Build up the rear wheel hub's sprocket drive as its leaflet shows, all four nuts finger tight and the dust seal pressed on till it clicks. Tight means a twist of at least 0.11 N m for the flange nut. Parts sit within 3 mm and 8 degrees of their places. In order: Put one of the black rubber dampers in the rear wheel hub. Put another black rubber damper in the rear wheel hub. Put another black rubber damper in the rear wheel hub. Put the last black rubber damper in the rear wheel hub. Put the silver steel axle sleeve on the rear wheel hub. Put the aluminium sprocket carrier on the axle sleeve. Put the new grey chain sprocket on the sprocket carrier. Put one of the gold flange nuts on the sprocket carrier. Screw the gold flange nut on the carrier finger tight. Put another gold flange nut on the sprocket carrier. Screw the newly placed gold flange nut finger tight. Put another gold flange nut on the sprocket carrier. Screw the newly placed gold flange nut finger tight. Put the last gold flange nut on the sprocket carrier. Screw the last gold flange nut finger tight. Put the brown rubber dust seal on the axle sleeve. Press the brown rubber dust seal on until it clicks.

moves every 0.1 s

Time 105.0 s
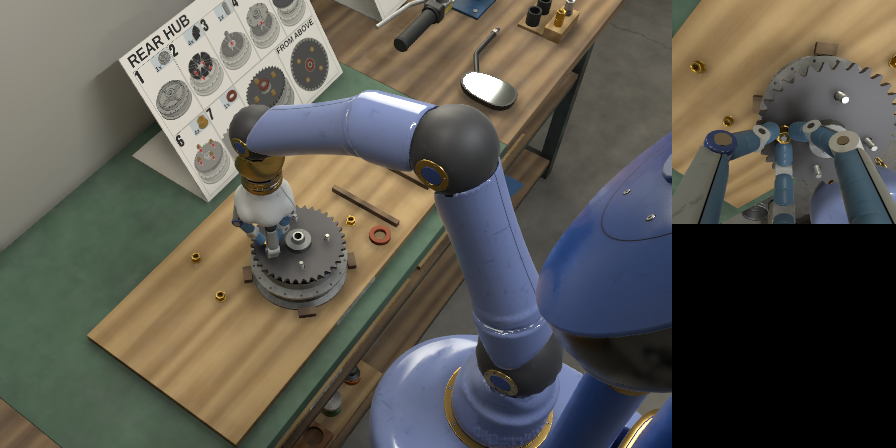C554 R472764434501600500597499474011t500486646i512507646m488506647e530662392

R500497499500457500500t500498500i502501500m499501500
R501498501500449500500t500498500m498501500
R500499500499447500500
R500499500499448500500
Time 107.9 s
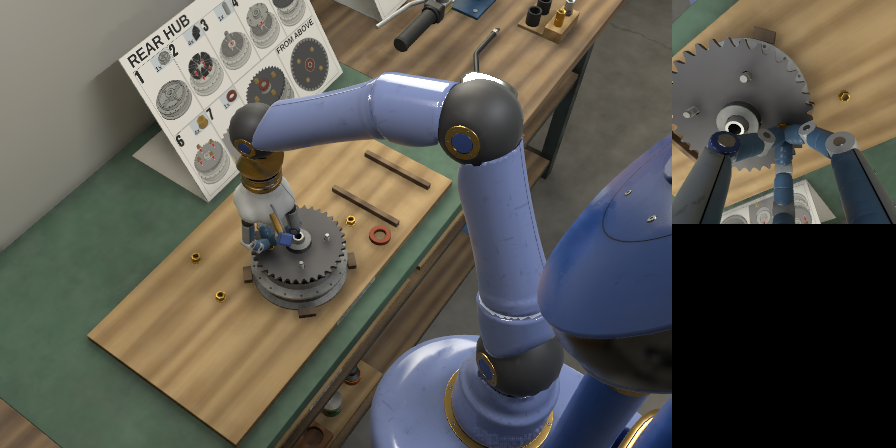C554 R472763434500600500401500512000t500493643i508504644m492504644e537663402

R501504500499547500500t500509495i484492489
R501504500500549499500t500510494i483491488m518490487
R501505499500549499500i482490487
R501504499500546500500t500511493i481490486m519489486
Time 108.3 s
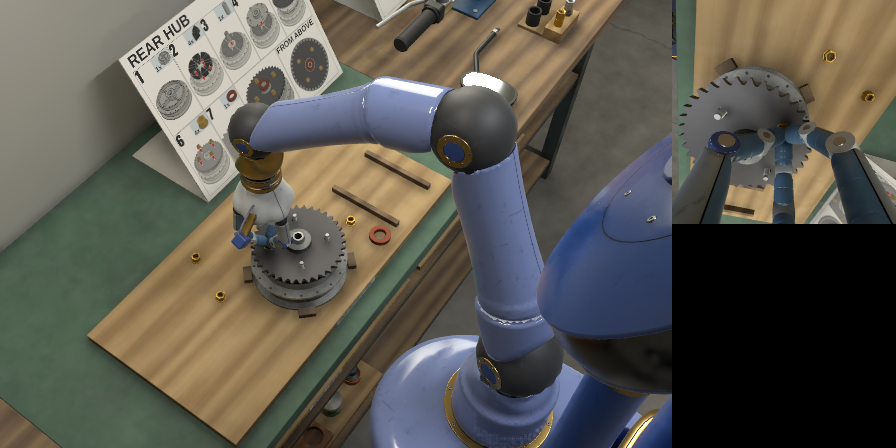C554 R472763434501600500439500580001t500493643i508504644m492504644e535662399

R501504499500529500500t500512493m520489485
Rt500513492i480489485m521488484
Rt500514491i479488483m522488483
Ri478488483m523487482
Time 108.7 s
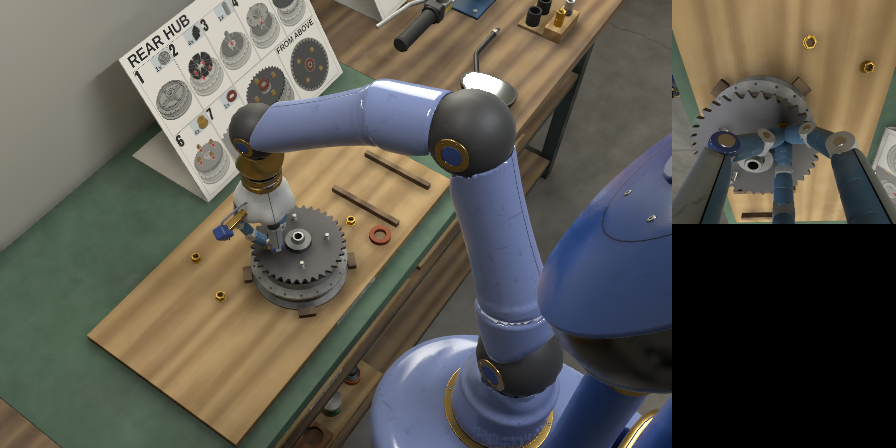C554 R472763434500600500461500592001t500493643i508504644m492504644e535662398

R501504500499503500500t500515490i477488482m524487481e501501505
R501504500499517500500t500516490i476487481m525486480
R501504499500530500500t500517489i475487480m525486479
R501504499500532499500t500517488i475486479m526486478
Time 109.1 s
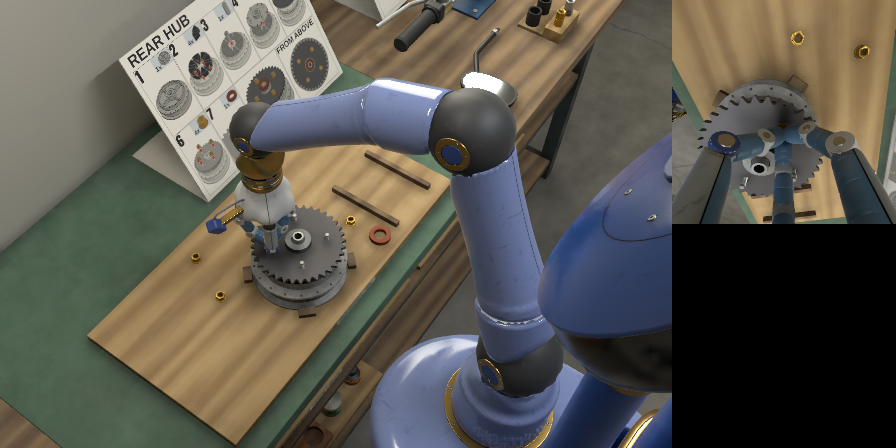C554 R472763434500600500484500599001t500493643i508504644m492504644e535662398

R501504499499526499500t500518488i474486478m527485477
R500504499500515500500t500519487i473485477m528485476
R500504499500506500500i472485476m529484475
hold
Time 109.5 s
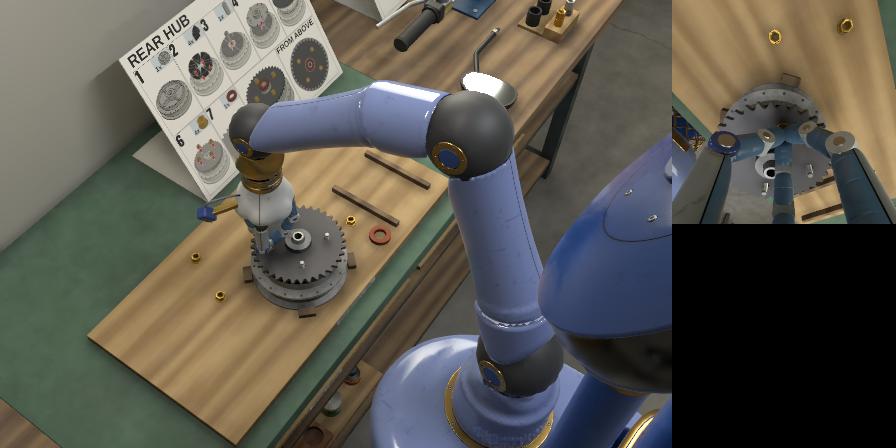C554 R472763434501600500509500600001t500493643i508504644m492504644e534662397

hold
R501504499500516500500
R501504499500532500500
R500504499499533500500
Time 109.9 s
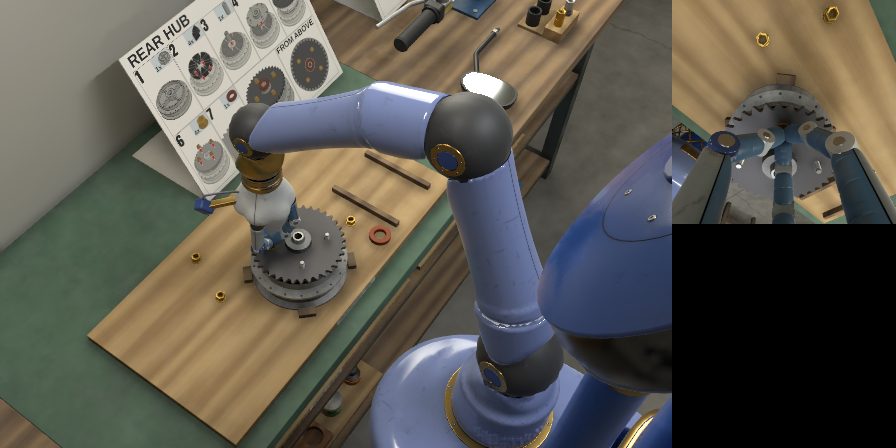C554 R472763434501600500533499595001t500493643i508504644m492504644e534662396

R500504500499526500500
R500504500500515500500
R500504499
R500504499500502500500
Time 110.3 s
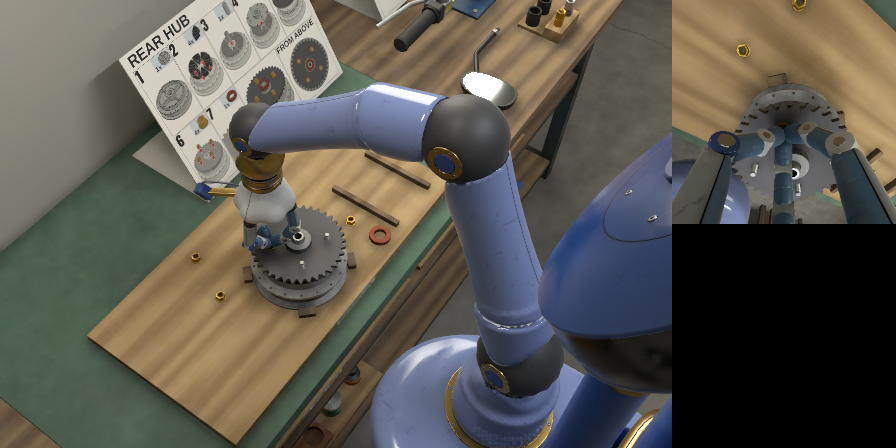C554 R473763434501600500555499584001t500493643i508504644m492504644e533662396

hold
hold
R500504500499510500500
R500504500499519500500
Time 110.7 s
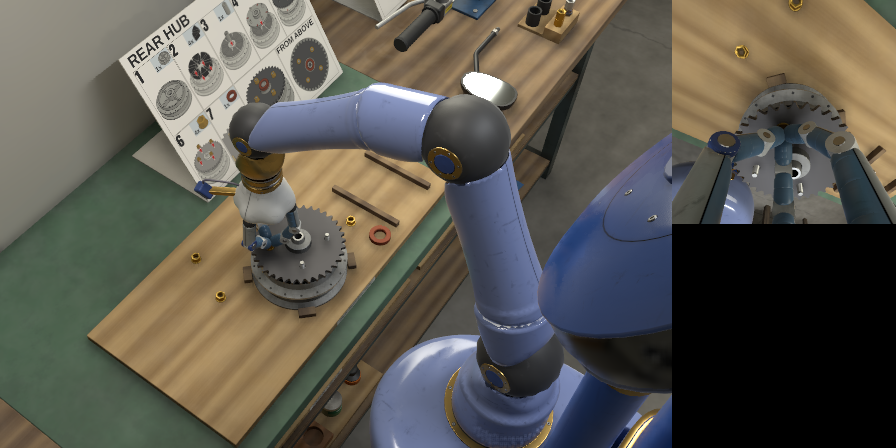C554 R473763434501600500557500582001t500493643i508503644m492504644e533662395

R500504499500519500500
R500504499500516500500
R500504499500510500500
hold
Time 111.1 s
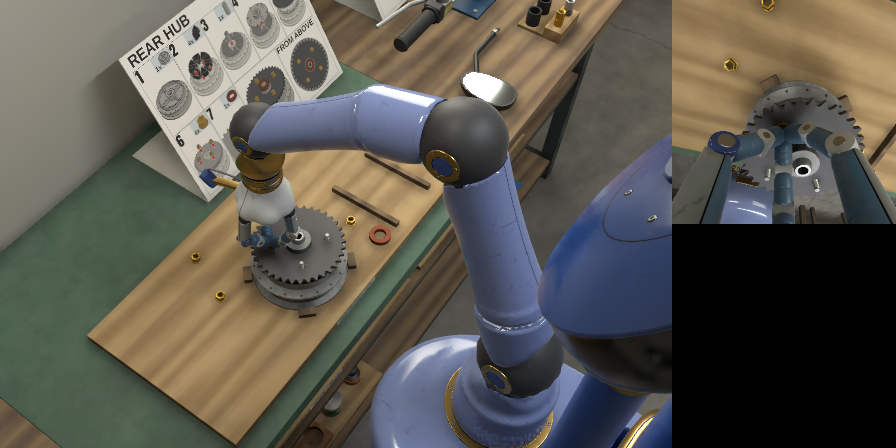C554 R473763434500600500576500564001t500492643i508503644m492504644e532662395

hold
R500504499499508500500
R500504499499514500500
R500504499500514500500
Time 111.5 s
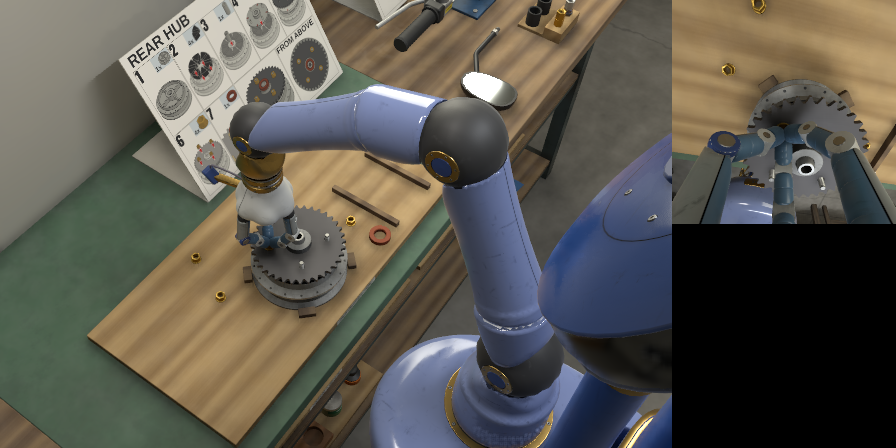C554 R473763434500600500583500556001t500492643i508503644m492504644e532662394

R500504499500512500500
R500504499500508500500
hold
hold
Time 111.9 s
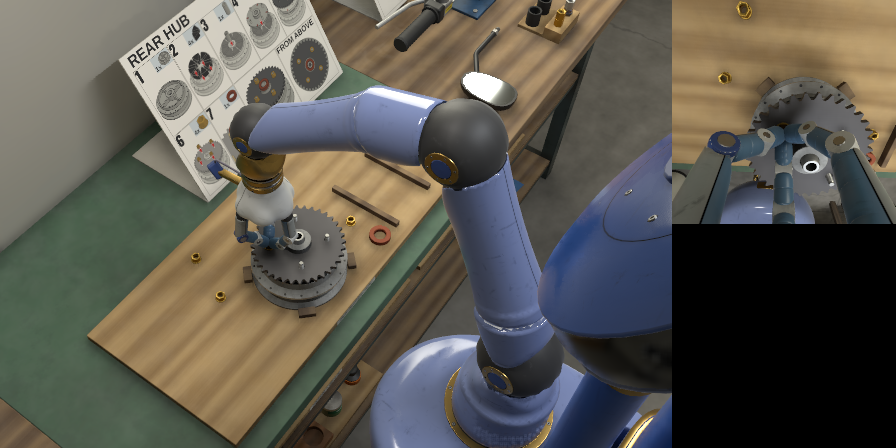C554 R473763434500600500588500547001t500492643i508503644m492504644e532662394

R500502499i473486477m528484476
R500498499t500513492i479490485m521489484
R500490500499500500500t500500499i494498496m505497496
R502482502499496500500t500490503i506505502m493504502
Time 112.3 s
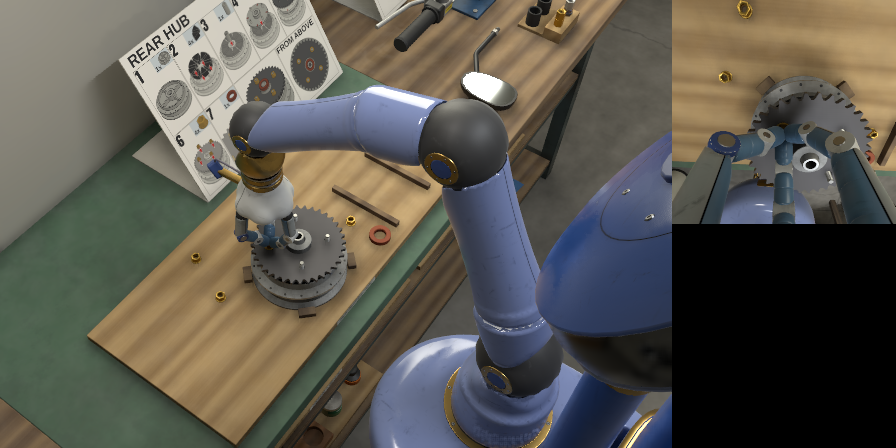C554 R473761434501600500588499547001t500492643i508504644m492504645e533661393

R512481510500480500500t500488503i508506502m491505502
R523488519500464500500t500490503
R530496524500455500500i505503502m495503502
R531503524500451500500t500499501
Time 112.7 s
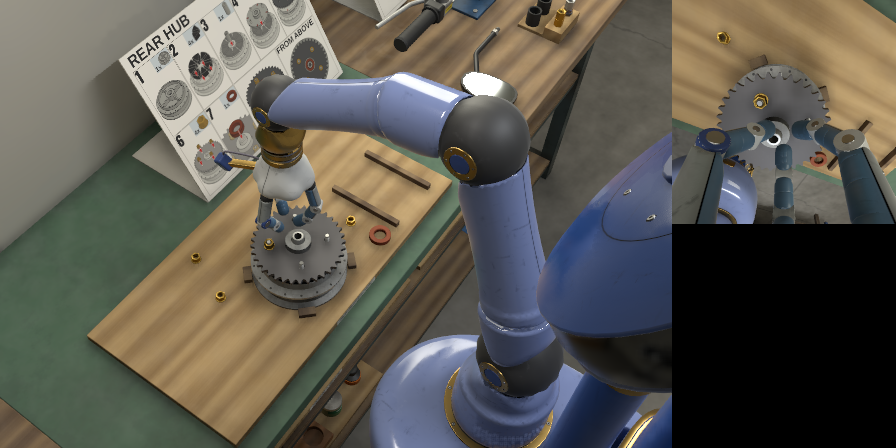C554 R480756440500600500564500577020t500481646i515509646m485508646e538660394

R531507525500450500500
R532510525500450499500
R532514525500449500500e511502514
R531519525500450500500e511504517
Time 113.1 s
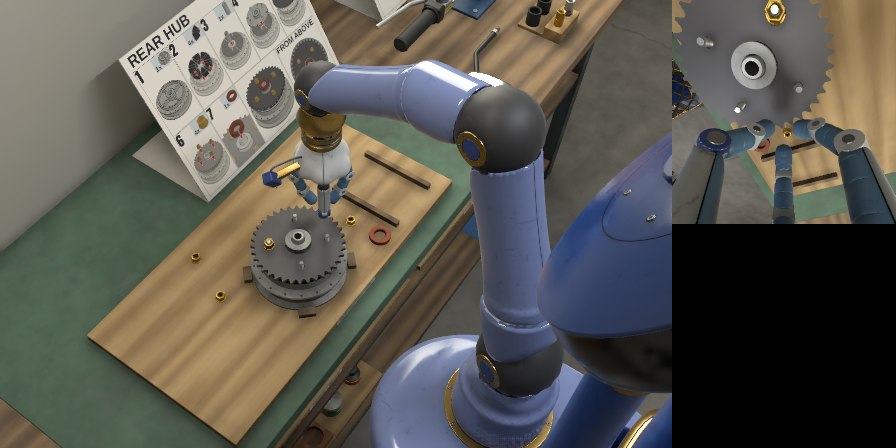C554 R494759451500600500493500600022t500481647i516509647m484509647e543660398

R529527523500454500500e507506521
R525533519500461499500
R515531511501477500500
R505523504501492500500
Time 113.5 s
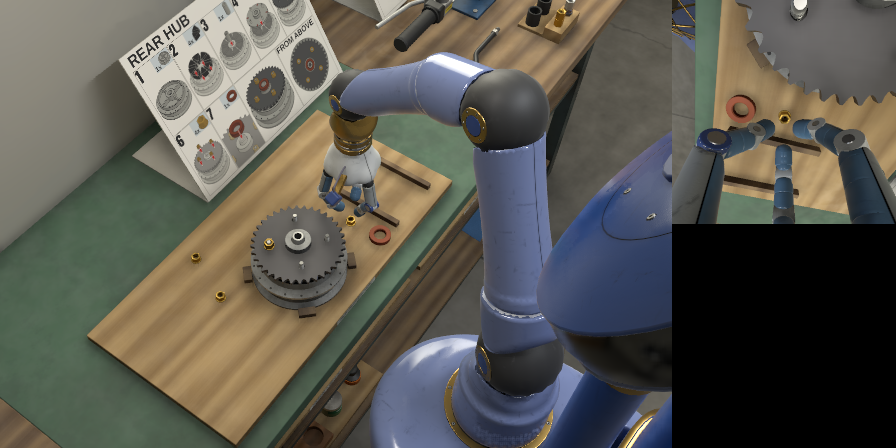C554 R506773460500600499434501575022t500481647i516509647m484509647e545663407

R500512499
hold
hold
hold
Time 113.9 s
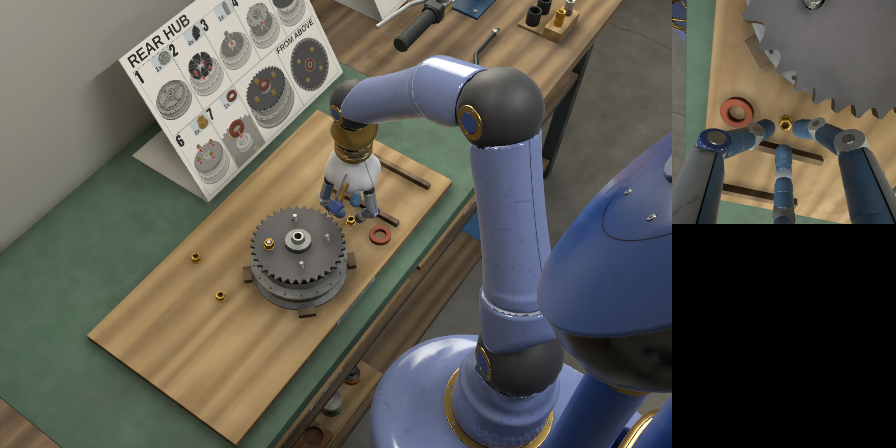C554 R506776460501600500433501574022t500481647i516509647m484509647e544664409

R500504501
R500508501
R500510500
R499510500
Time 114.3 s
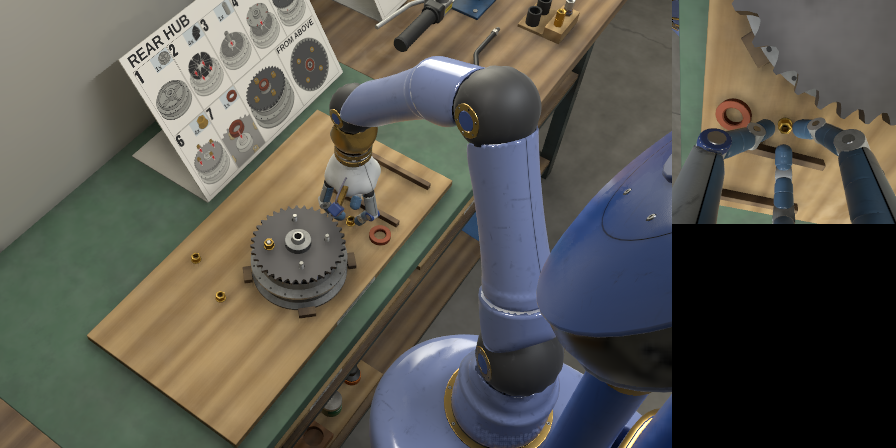C554 R506779460501600500433501574022t500481647i516509647m484509647e544665410

R500509500
R500508500
R500505499
hold
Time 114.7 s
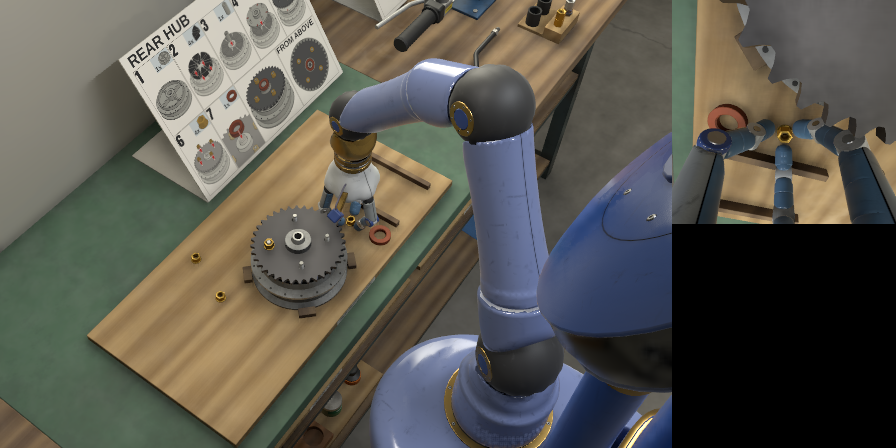C554 R506783460501600500433501574022t500481647i516509647m484509647e543666412

R500500500
hold
Rt500504500i497498500m503498500
Rt500506500i495497500m505497500
Rt500506500m505497500
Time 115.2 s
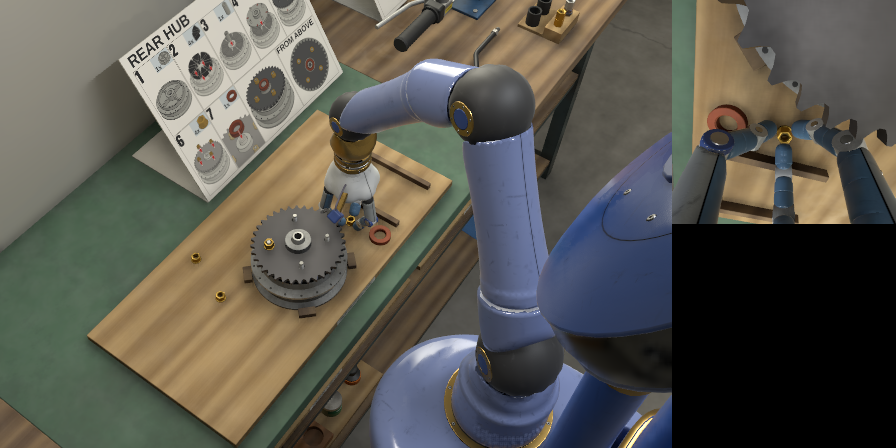C554 R506783460501600500433501574016t500484647i514508647m486508647e543666412

Rt500506500i495497500m506497500
Rt500506500i495497500m504498500
Rt500504498i495497497m505497497
Rt500506496i491495494m509495494
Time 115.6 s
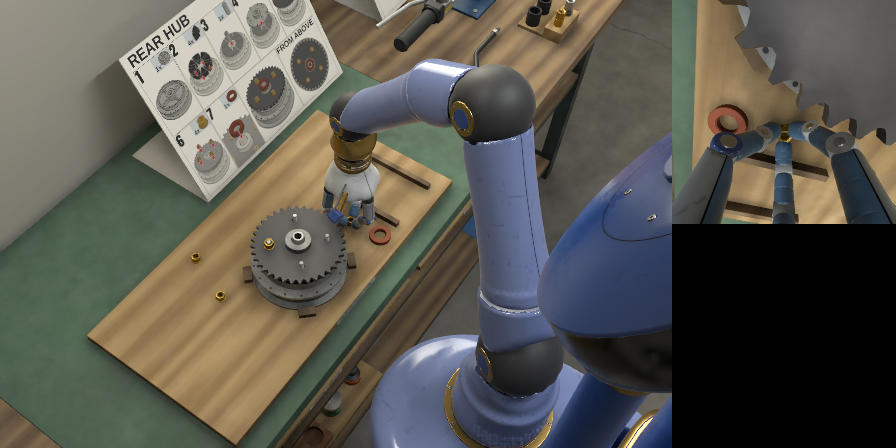C554 R506783460501600500433501574011t500488648i512507648m488507648e543666412

Rt500508495i489494493m511494493
R500499500i490494494
R500492500
R500483500
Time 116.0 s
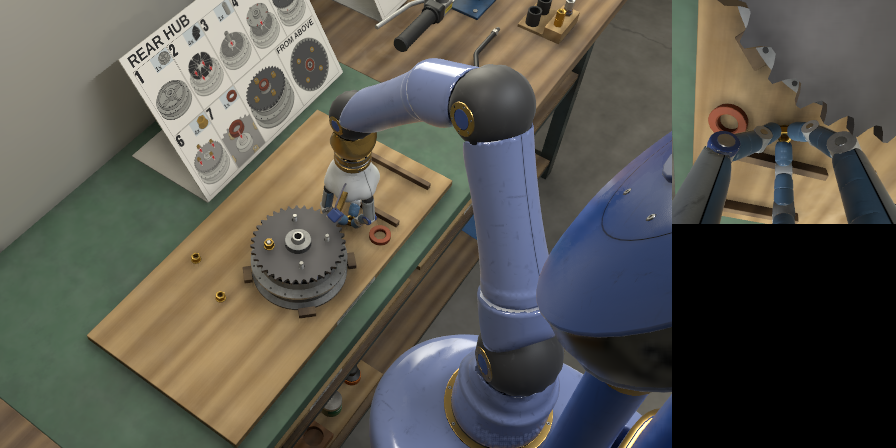C554 R506781460501600500433501574009t500488647i511506647m489506647e543665411

R500468500
R500457499500497500500
R498464495500483500500
R496477491499466500500
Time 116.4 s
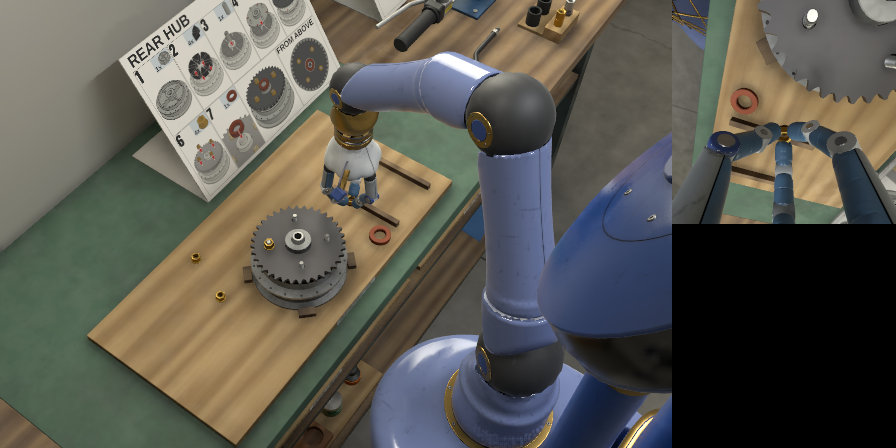C554 R506766459500600500425500566009t500488647i511506647m489506647e547661403

R494487489499457500500
R494492487500455500500
R495494487500454500500
R495494487499454499500
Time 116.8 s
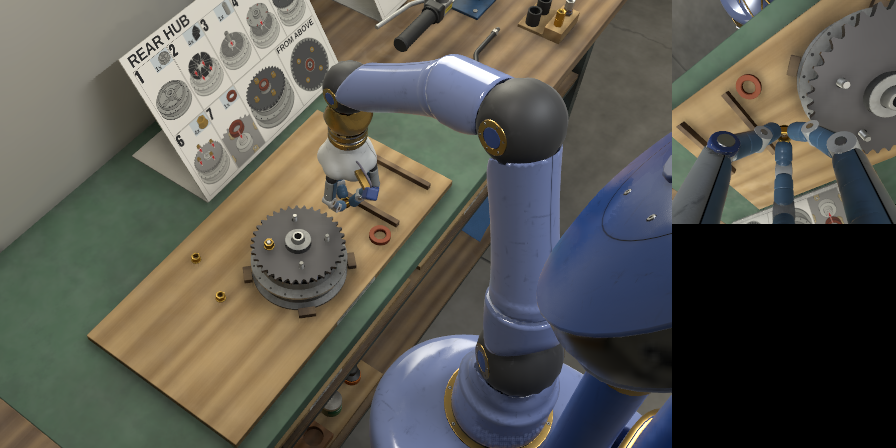C554 R503762454500600500400500505009t500488647i511506647m489506647e549659399

R494495487499454499500
R494495487500454500500
R495495487500454500500
R495496487499454500500
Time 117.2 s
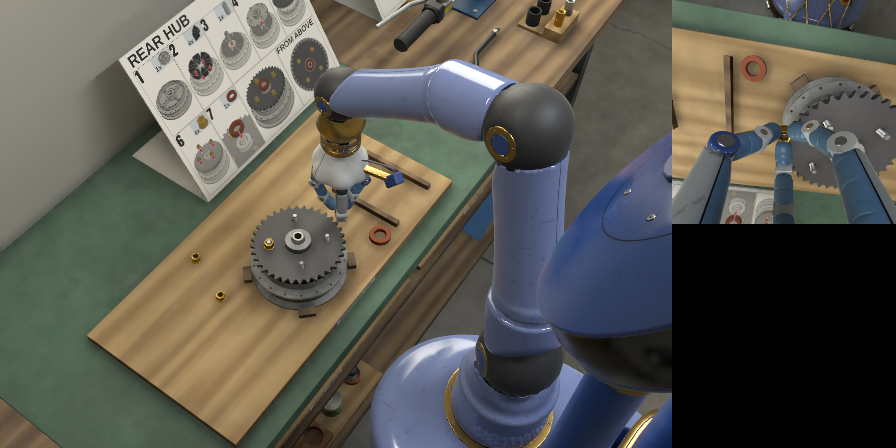C554 R501760448501600500421501438009t500488647i511506647m489506647e550658396

R494497488499454500500
R494497488500454500500
R494497487500454500500
R495497487499455500500e505499496
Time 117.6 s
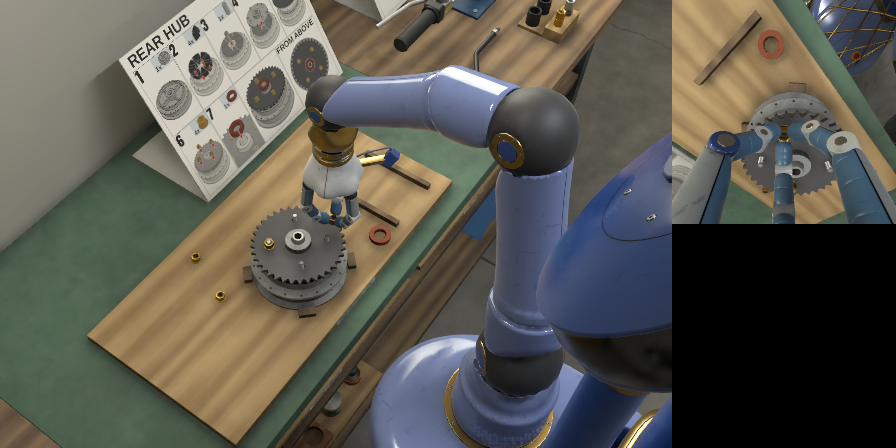C554 R498758443501600500480500402009t500488647i511506647m489506647e550657394

R495498488499457500500e505499497
R496499489500461501500e503499497
R496501492500471501500e501499498
R498502495500482500500
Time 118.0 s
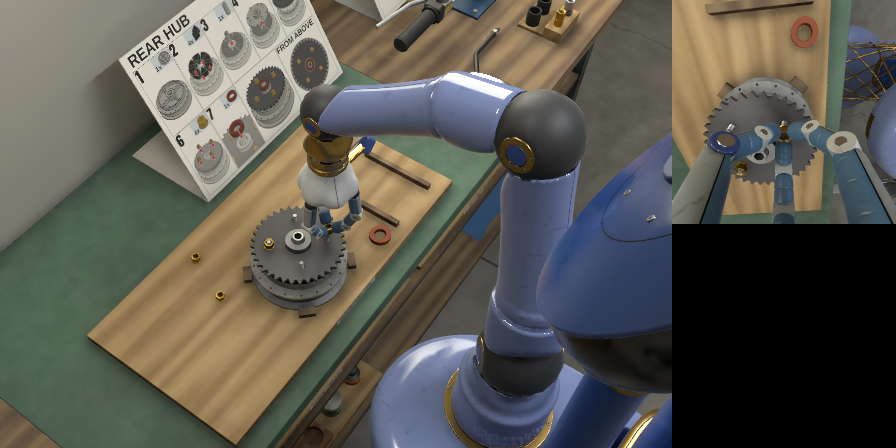C554 R496758438500600500537500407009t500488647i511506647m489506647e552657393

R499502498499492500500
hold
R500500500500500500500
hold
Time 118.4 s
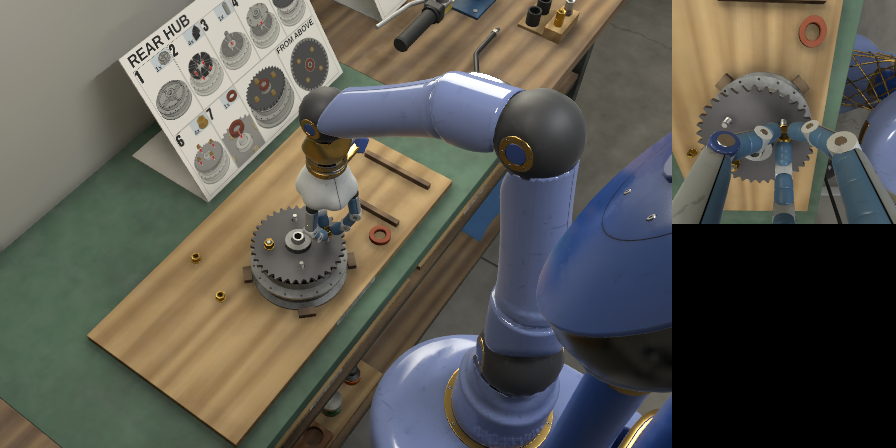C554 R496758437500600499543499410009t500488647i511506647m489506647e552657393

hold
R500503500
R500507500
R500507501
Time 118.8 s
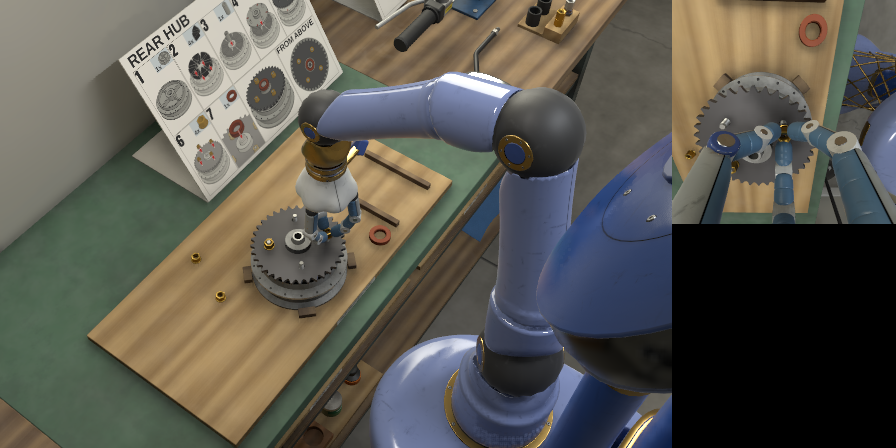C554 R496760437501600499543499410009t500488647i511506647m489506647e552657394

R500505501
R500505500
R500505500
R500503500500501500500
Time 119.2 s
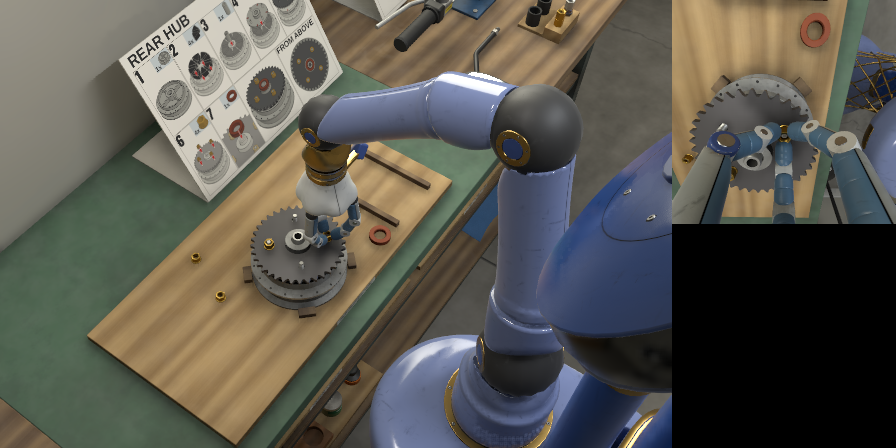C554 R496762438500600500543499410009t500488647i511506646m489506647e551658396

R500501499500507500500
R500501500500526500500
R500501500500546500500t500508496i490496495m509494495
R500501500500555500500
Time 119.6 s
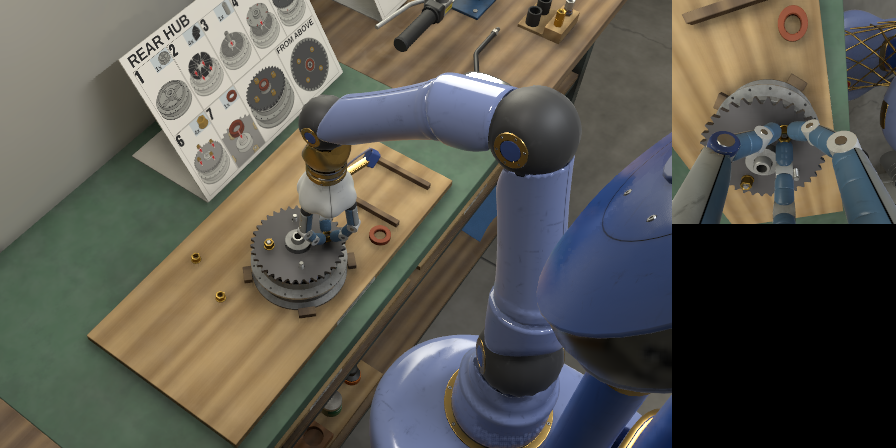C554 R496762438500600500507500400009t500488647i512506646m489507647e550658395

R501501500500557500500
R500501500500557500500
R500501500500557500500
R500501500500557500500
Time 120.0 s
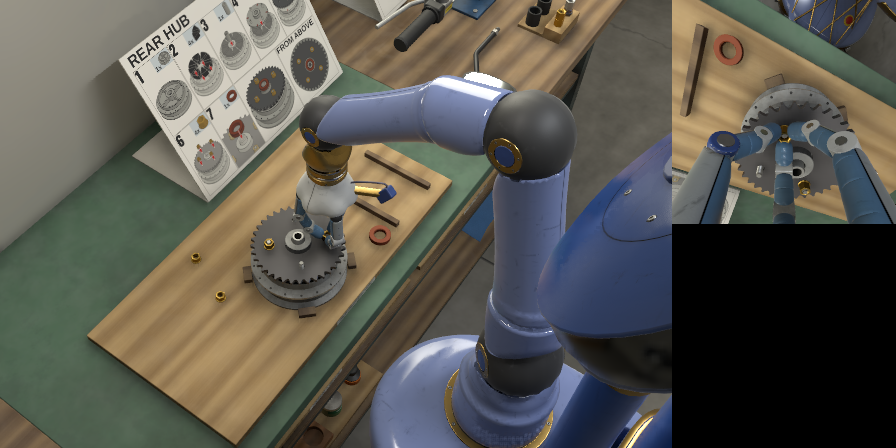C554 R496762438500600500429500430009t500488646i511506647m489507647e549657393

R500501500500557500500
R500501500500557500500
R500501500500557500500
R500501500500557500500
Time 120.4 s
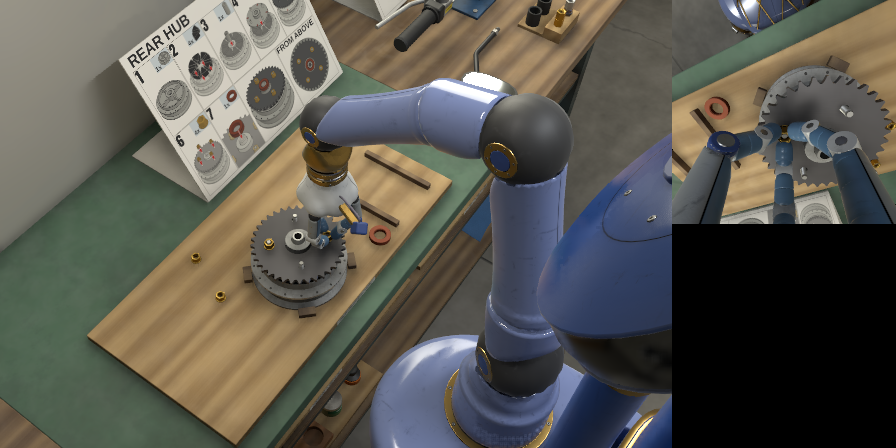C554 R496762438500600500400500509009t500488647i511506647m489507647e548657391

R500501500500557500500
R500501500500557500500m508493495
R500501500500557500500
R500501500500556500500
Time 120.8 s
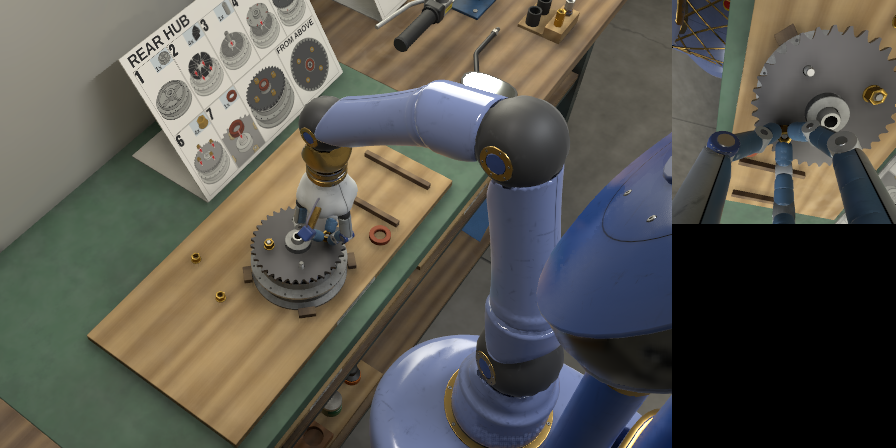C554 R496762437501600500442500581009t500488647i511506646m489506647e547657390

R500501500500557500500
R500501500500558500500
R500501500500557500500
R501501500501557500500
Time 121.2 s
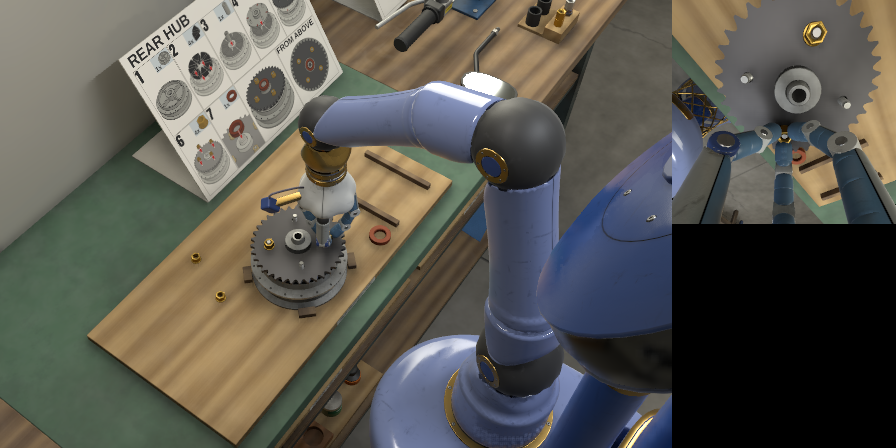C554 R496762437501600499524500597009t500488647i511506646m489506647e546657390

R501501500501557500500
R500501500500557500500
R500501500500557500500
R500500500500557500500
